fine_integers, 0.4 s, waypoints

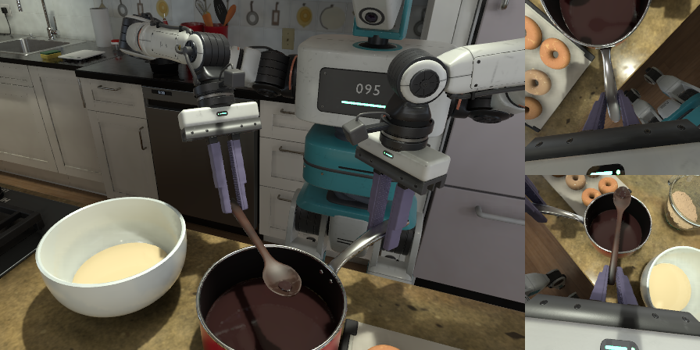R 442 -171 137, 35 31 -88, 67 -74 0, 17. L 403 76 111, 0 0 -100, -64 -77 0, 26. Camera 930 56 496, -82 -30 -49, -34 94 1
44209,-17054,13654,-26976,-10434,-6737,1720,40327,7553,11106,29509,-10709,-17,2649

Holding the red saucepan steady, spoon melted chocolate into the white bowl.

44039,-17320,15929,-28695,-11009,-2590,0,40334,7562,11130,29501,-10704,-14,25
